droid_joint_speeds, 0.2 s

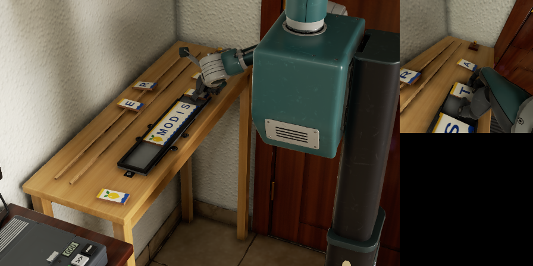R joints 11 64 -39 95 12 -69 142, 482 -480 11, 46 0 -89, -2 -100 -1, 19, tips 17 23 107, 17 69 108, 6 44 66, -10 42 59, -22 41 53. Torso joints 783. Base. Camera -217 1095 1082, 33 -75 -58, -92 -39 -2

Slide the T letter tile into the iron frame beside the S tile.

[0.03, -0.14, -0.02, 0.08, -0.10, -0.17, 0.02, 0.96, 0.000, 0.000, 0.000, 0.000, 0.000, 0.000, 0.000, 0.000, 0.000, 0.000, 0.000, 0.000, 0.000, 0.000, 0.000, 0.000, 0.000, 0.000, 0.00]
